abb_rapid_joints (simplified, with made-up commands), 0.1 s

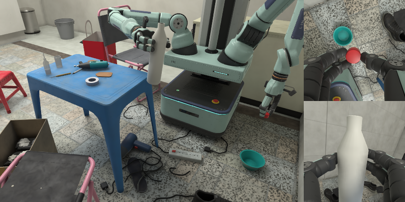R joints 62 67 84 122 50 0 -51, 632 -48 730, 52 85 0, 85 -52 12, 50, tips 0 -42 176, 15 31 177, -15 31 177. L joints 14 19 -22 138 -30 11 152, 368 416 405, 10 -3 -99, 95 -28 11, 23, tips 0 24 176, 15 -25 178, -15 -18 178. Torso joints 80. Camera 1383 371 1011, -72 -43 -54, -52 86 2
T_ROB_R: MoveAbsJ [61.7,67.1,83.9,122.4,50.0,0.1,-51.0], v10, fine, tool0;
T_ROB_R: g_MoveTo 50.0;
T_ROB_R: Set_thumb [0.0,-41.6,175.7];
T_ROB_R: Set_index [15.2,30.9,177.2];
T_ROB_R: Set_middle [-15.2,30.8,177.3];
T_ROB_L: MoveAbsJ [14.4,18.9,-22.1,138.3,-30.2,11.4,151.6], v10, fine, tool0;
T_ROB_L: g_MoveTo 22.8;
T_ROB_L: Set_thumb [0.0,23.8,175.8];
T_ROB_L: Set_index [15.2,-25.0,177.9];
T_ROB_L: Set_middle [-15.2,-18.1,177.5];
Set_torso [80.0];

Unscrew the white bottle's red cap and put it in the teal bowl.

T_ROB_R: MoveAbsJ [67.9,64.1,83.7,122.1,49.5,5.2,-49.7], v400, fine, tool0;
T_ROB_R: g_MoveTo 35.5;
T_ROB_R: Set_thumb [0.0,-8.1,165.5];
T_ROB_R: Set_index [15.2,4.3,167.4];
T_ROB_R: Set_middle [-15.2,5.3,169.0];
T_ROB_L: MoveAbsJ [15.3,28.4,-25.1,137.2,-28.4,2.5,153.7], v400, fine, tool0;
T_ROB_L: g_MoveTo 8.4;
T_ROB_L: Set_thumb [0.0,2.9,167.8];
T_ROB_L: Set_index [15.2,-6.3,171.8];
T_ROB_L: Set_middle [-15.2,-2.5,171.8];
